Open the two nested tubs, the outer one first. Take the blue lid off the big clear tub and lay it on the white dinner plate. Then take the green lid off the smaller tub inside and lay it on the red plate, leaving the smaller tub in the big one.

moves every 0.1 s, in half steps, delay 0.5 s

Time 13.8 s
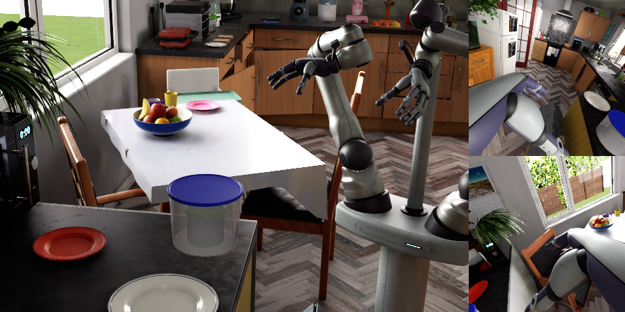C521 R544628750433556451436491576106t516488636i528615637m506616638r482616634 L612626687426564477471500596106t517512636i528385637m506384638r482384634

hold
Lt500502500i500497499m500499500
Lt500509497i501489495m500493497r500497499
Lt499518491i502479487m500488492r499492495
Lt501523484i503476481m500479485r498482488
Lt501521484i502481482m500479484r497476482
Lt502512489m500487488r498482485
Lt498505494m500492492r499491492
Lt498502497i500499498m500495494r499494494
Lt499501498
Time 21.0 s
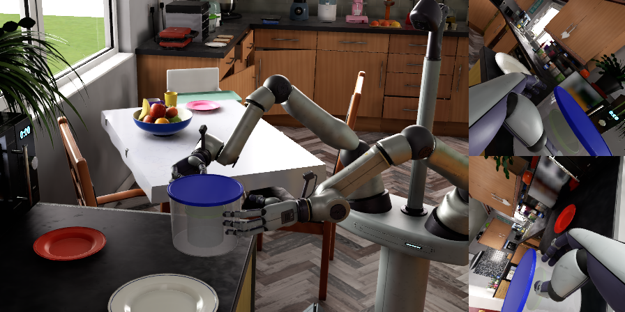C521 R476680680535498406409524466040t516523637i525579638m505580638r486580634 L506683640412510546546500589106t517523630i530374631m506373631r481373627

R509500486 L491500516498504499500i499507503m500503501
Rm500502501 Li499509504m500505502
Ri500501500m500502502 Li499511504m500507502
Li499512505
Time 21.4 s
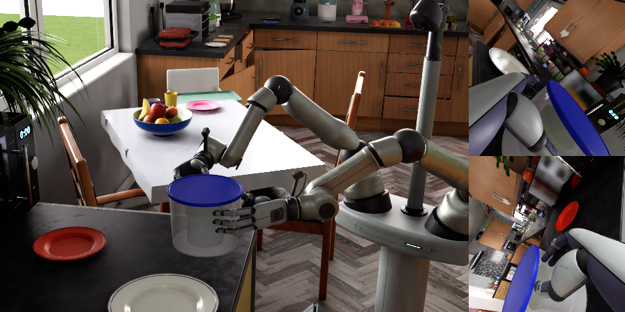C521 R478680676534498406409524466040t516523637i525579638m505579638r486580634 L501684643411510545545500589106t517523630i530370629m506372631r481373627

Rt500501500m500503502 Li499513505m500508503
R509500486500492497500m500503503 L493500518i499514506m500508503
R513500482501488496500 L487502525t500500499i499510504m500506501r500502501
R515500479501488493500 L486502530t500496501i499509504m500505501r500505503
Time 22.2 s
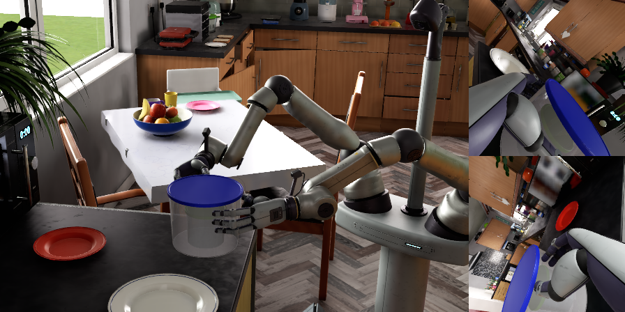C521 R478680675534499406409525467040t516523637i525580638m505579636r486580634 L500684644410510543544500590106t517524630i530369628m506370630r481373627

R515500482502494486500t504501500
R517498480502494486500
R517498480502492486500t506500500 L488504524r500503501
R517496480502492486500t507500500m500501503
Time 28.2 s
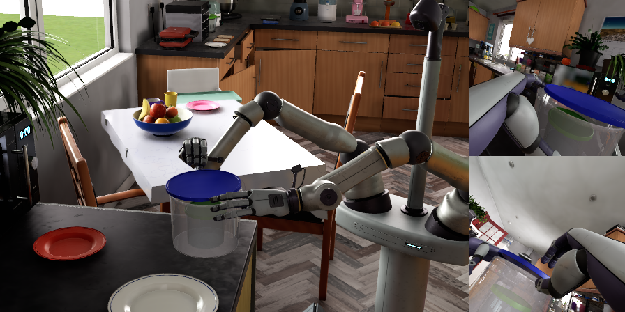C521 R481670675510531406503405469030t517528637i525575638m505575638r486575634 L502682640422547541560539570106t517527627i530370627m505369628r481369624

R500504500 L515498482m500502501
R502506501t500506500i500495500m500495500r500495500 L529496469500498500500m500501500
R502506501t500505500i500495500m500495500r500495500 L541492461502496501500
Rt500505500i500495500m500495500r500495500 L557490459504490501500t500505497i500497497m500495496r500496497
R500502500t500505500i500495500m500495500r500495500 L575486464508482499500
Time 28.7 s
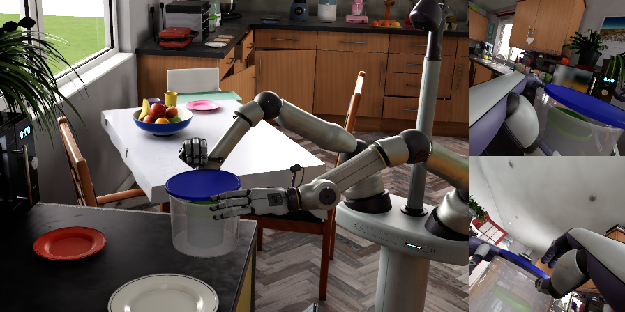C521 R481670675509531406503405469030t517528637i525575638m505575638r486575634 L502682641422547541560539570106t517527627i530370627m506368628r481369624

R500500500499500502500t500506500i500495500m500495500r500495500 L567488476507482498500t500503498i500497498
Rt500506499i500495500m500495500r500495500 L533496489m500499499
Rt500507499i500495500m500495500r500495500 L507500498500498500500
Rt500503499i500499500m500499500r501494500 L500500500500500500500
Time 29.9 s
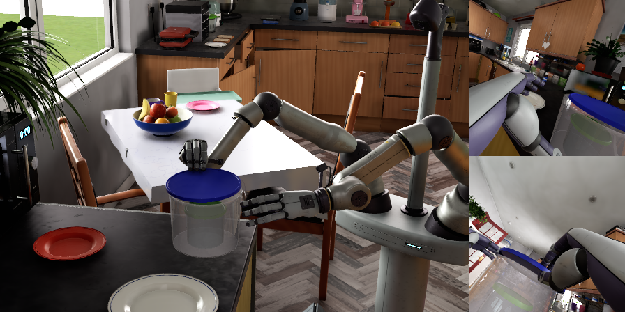C521 R481671676509531405504405470004t517541637i523562638m505562637r487560634 L519679629417545533550535579106t517532624i531366625m506365625r480366621

R500488500 L541492485504488501500
R500472500 L581484472510478501500
R503460500500502500500 L599478466510474501500
R500458497500504500500 L594484466511472499500
R504444495495506503500t502518493r501493497 L595480468511472499500
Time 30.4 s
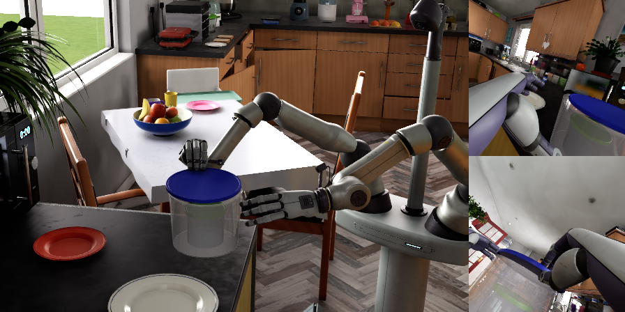C521 R481671676509530405504405470003t517542636i523561638m505562637r487560634 L519679629417545533550535579106t517532624i531366625m505365625r480366621

R506434492489510507500 L594482469511474499500
R509428489487512510500 L596482466511474499500
R506432490487512510500 L594482466511474499500
R506446492488508508500 L587482468511476499500
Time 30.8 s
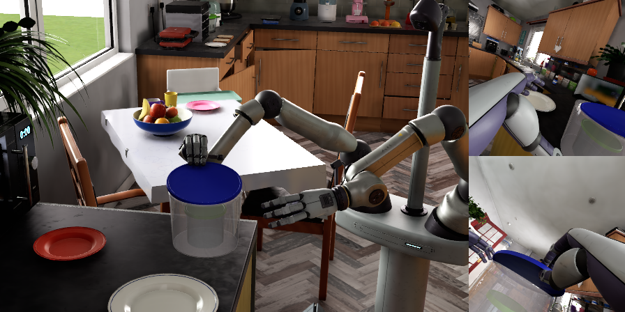C521 R481666675509530405504404471000t517545636i523561637m505561637r487560634 L532676623413543524539531587106t517532624i531366625m506365625r480366621

R504464495492506506500 L577484473508478499500
R503480497 L559488479506482500500
L538492485506488500500
L516498493
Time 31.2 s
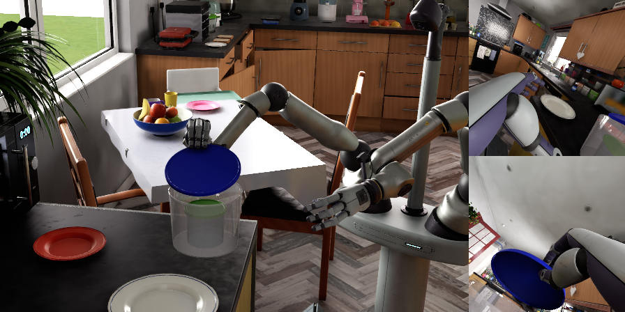C521 R482652674502523403506403477000t517546636i523561638m505560637r488557633 L553672615409541509520524595106t517532624i531366625m505365625r480366621

hold
hold
L500500500
hold
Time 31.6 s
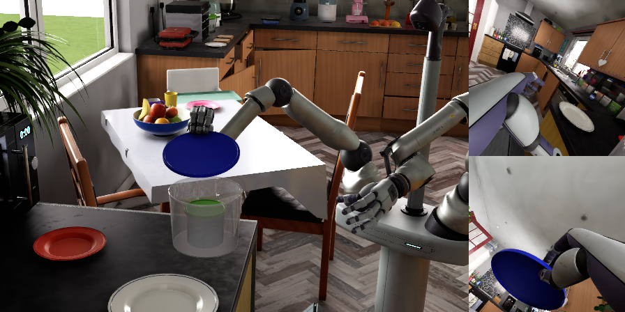C521 R483643672496518402510402482000t517546636i523561638m505560637r488557633 L570668609408540496503517598106t517532624i531366625m506365625r480366621

hold
Rt501517493i499486494
L503500500
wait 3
R507502485500504500500
R516504469500510500500
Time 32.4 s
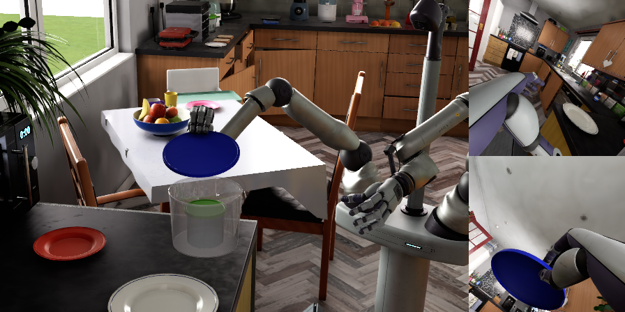C521 R483643672496518402510402482000t517546636i523561637m506560637r488557633 L572668608409541495501516599106t517532624i531366625m506365625r480366621

R528506445500516500500
R535508427501520498500
R544510414503524500500
R546510411502526501500
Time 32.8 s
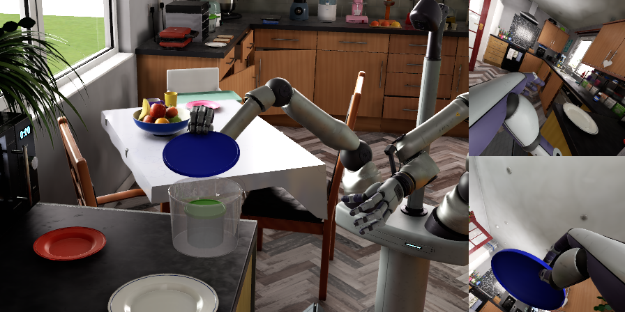C521 R483644672496517402510402482000t517546636i523561637m505560637r488557633 L572668608409541495501516599106t517532624i531366625m505365625r480366621

R547510406503526500500t501516494m500496498
R547512406503526500500
R547514406503526500500
R544516404503528500500
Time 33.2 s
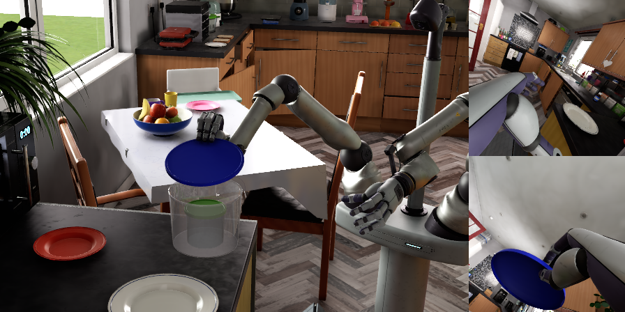C521 R489645659483518403507402481000t517546636i523561637m505560637r488557633 L572668608409541495501516599106t517532624i531366625m506365625r480366621

R536522405503528500500
R525532408504526498500
R510544414504524495500
R496552421505520494500
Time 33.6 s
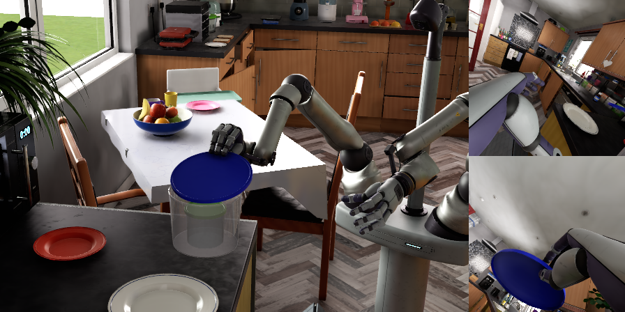C521 R498648639465519408503403478000t517546636i523561637m506560637r488557633 L572668608409541495501516599106t517532624i531366625m506365625r480366621

R480562431505516494500
R469564443505514494500
R462570449506512492500
R458568454506510492500
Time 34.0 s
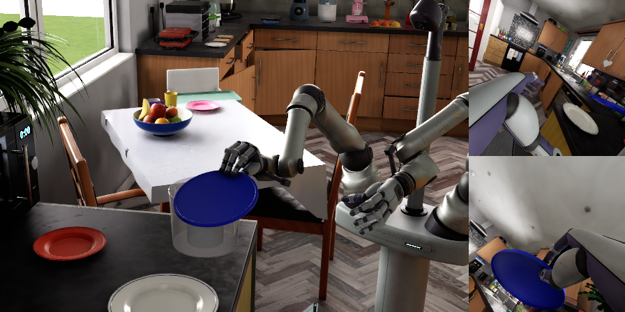C521 R504654619448523417498403475000t517546636i523561637m505560637r488557633 L572668608409541495501516599106t517532624i531366625m506365625r480366621

R457570458506510492500
R461564462505510494500
R469554474505508491500
R478542486506506490500t501512496i499489496m500497499
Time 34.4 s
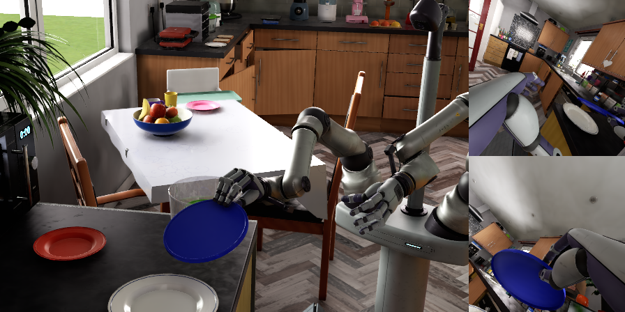C521 R499668605440529425490405471000t517546636i523561637m505560637r488557633 L572668608409541495501516599106t517532624i531366625m505365625r480366621

R482536493506504490500t500504499i500496499m500499500r500499499 L500500500
R484540494506502490500t500499500i500501500m500501500r500501500
R487540497506504487500t500499500i500501500m500502500r500502500
R490540497507504485500t500498499i500502499m500502499r500502500
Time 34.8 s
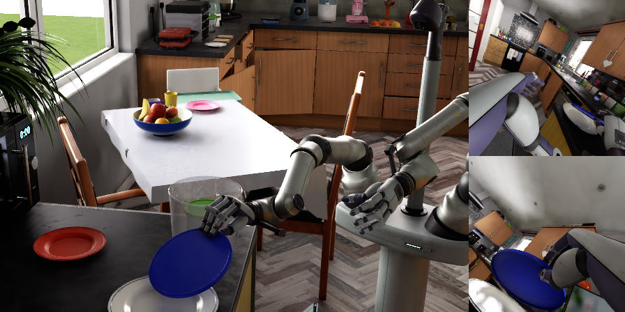C521 R492683595437536431482407467000t517546636i523561637m506560637r488557633 L572668608409541495501516599106t517532624i531366625m505365625r480366621

R492534494507502488500i500502500m500502500r500503500
R491530495506502490500t500499500i500503500m500503500r500503500
R494526498505502491500t500499500
R495522496504500493500i500502500
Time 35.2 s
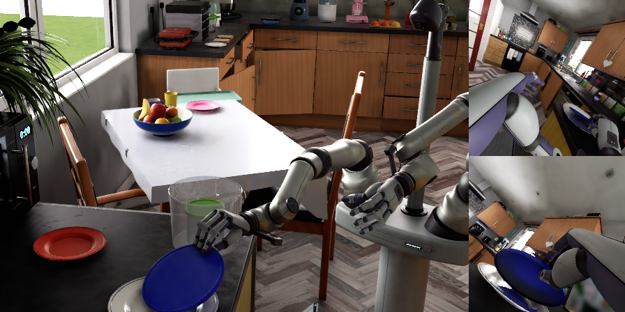C521 R488692594439545435473411464001t517544636i523562638m506561637r488558633 L572668608409541495501516599106t517532624i531366625m505365625r480366621

hold
Rt500502499i500499500m500501500
Ri500499500
hold
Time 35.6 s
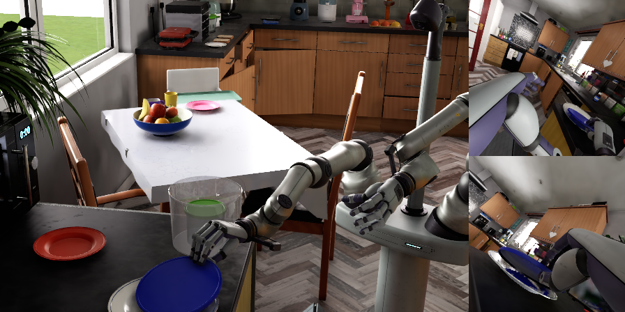C521 R487699593442553438465415460008t517540636i524565638m505564637r487562633 L572668608409541495501516599106t517532624i531366625m506365625r480366621

hold
Ri500501500
R498496499t500495500i501506500m500505501r499506499
R497488497t500494500m500504501r499508500
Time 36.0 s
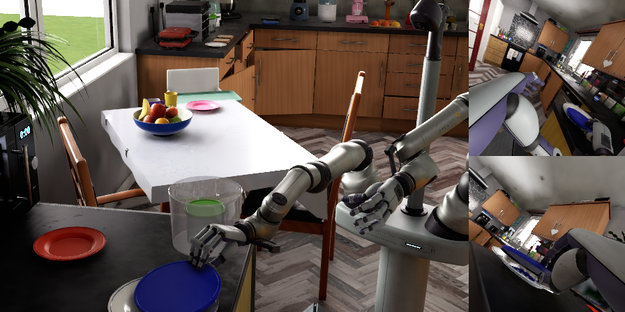C521 R486702592443555439463417459009t517540636i524566638m505565637r487563633 L572668608409541495501516599106t517532624i531366625m506365625r480366621

R500486497t500488501i501509500m500509501r499513500
R503490500t500495501i500502500m500503500r500505501
R507492501t500492501i500505500m500507500r499507501
R510490503t500497500i500501500m500502500r500502500
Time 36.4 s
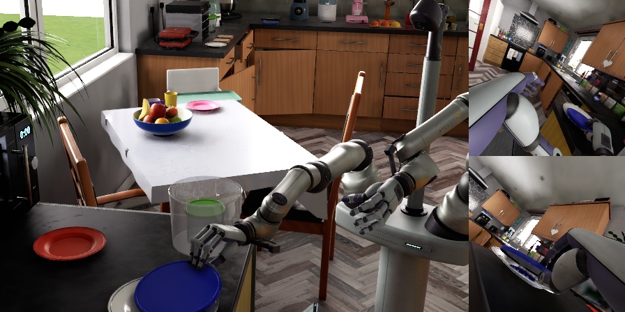C521 R486701592443555439463417459009t517540636i524566638m505565637r487563633 L572668608409541495501516599106t517532624i531366625m506365625r480366621

R512492505t500492500i501507500m500508500r499507500
R514494509t500493500i501507500m500507500r499507500
R518494513
R522490514t500497500
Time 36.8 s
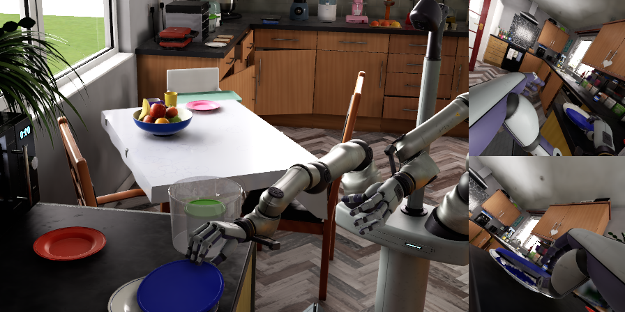C521 R486699592443555439463417459026t517530637i524573638m505573638r486574634 L572668608409541495501516599106t517532624i531366625m505365625r480366621

R521488512
R517484511
R521476512
R527470512
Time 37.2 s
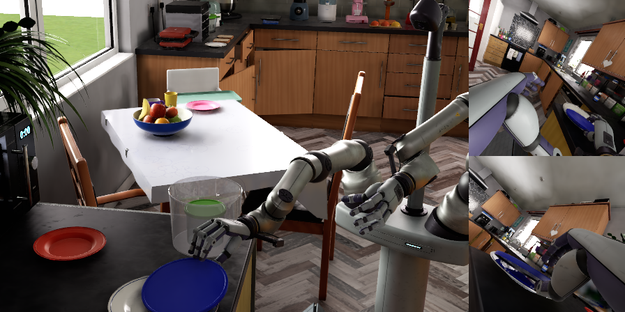C521 R489697594443555439463417459041t516523637i525581638m506581638r486581634 L572668608409541495501516599106t517532624i531366625m505365625r480366621

R524472512
R516482509
R509490505
hold
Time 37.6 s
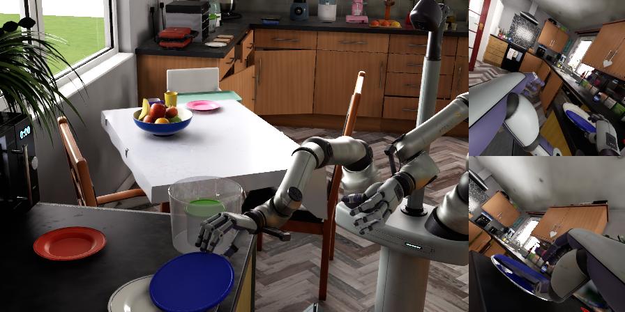C521 R493694596443555439463416459045t516521637i525582638m506582638r485583634 L572668608409541495501516599106t517532624i531366625m506365625r480366621

hold
hold
R490510494t500501500r500497500
R481518489t500507500i500497500m500498500r501494500
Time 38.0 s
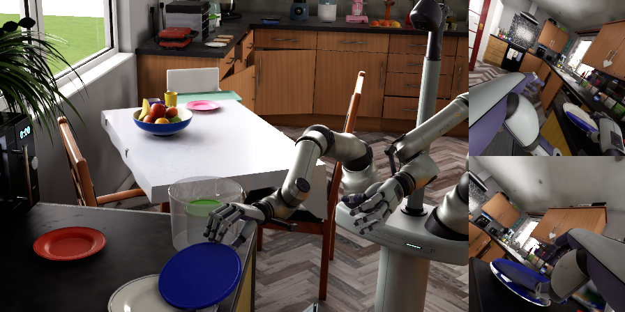C521 R498689599443555439463417459045t516521637i525582638m505582638r485583634 L572668608409541495501516599106t517532624i531366625m505365625r480366621

R473524488t500503500i500498500r500498500
R472524487t500505500i500496500m500495500r500495500
R470526486499502502500t500504500i500496500m500495500r500496500
R473522485i500496500m500495500
R473522485i500496500m500496500
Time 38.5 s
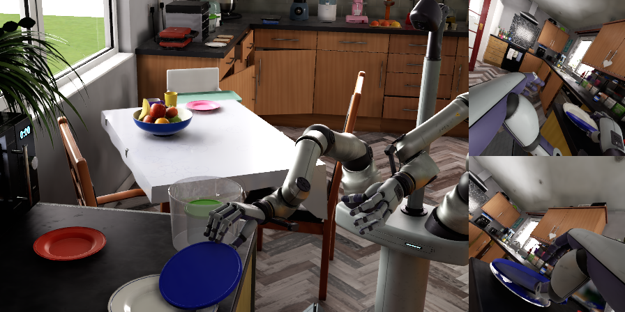C521 R497690598443555439463417459045t516521637i525582638m506582638r485582634 L572668608409541495501516599106t517532624i531366625m505365625r480366621

R475520487t500504499m500499500
R485520490t501511497i500494499m500497499
R494520498501498498500t500501500i500499500m500499500
R499520502t500505499i500497499m500497499
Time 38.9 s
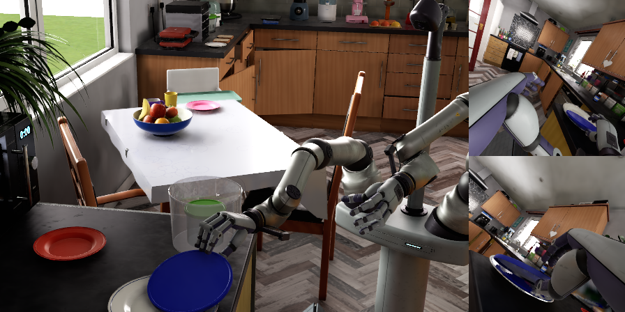C521 R491695595443555439463416459035t517527637i525578638m506578638r486576634 L572668608409541495501516599106t517532624i531366625m506365625r480366621

R500522503503500497500t499494502i500502501m500500501
R503522500504500495500
R502520501
R502512501501500498500
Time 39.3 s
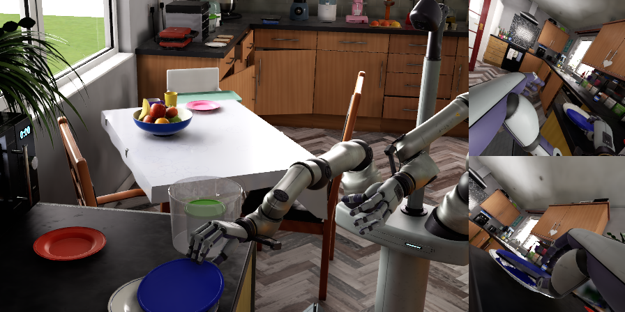C521 R487700592443555439463416460025t517532636i524574638m506575638r486575634 L572668608409541495501516599106t517532624i531366625m506365625r480366621

hold
hold
hold
R503494503500504500500t500498500i500501500m500502500r500501500
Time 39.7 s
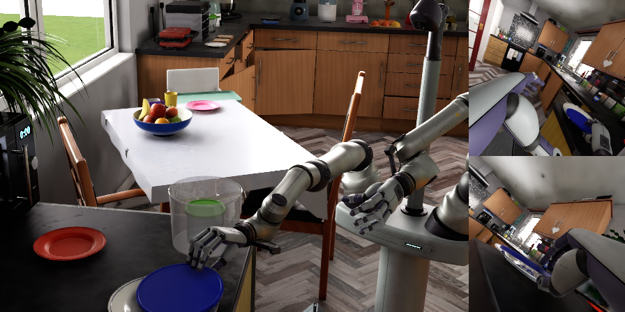C521 R487704593444557440461418458025t516531637i524573638m506573638r486575634 L572668608409541495501516599106t517532624i531366625m505365625r480366621

R508490506501508498500r500502500
R516488516507506495500
R519486521509502492500i500501500r500501500
R516478518506500492500
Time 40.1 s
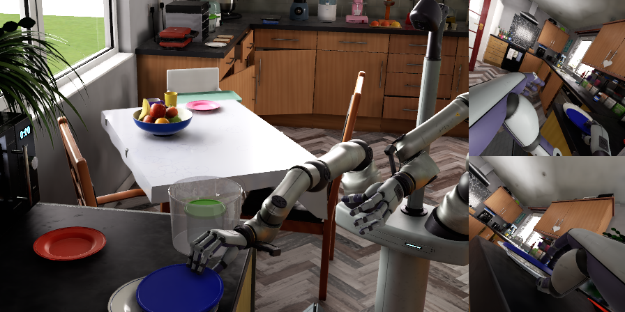C521 R487706593445558440461419457027t516530637i524574638m505573638r486575634 L572668608409541495501516599106t517532624i531366625m505365625r480366621

R511476509503500497500
R498480499497500503500
R489490488495500506500
R484502484494500508500
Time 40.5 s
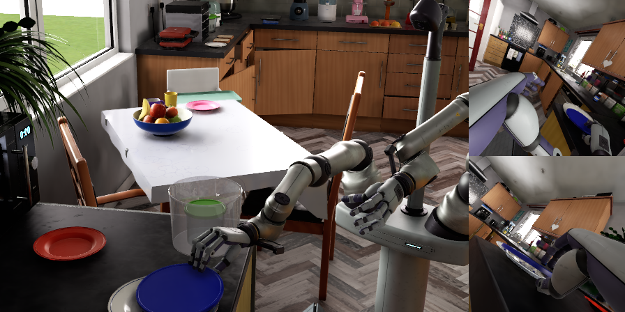C521 R489704595444560443458420457030t516528637i525575638m506575638r486576634 L572668608409541495501516599106t517532624i531366625m505365625r480366621

R484502484491500508500
R486504486491500508500
R489504488491500508500
R497502495
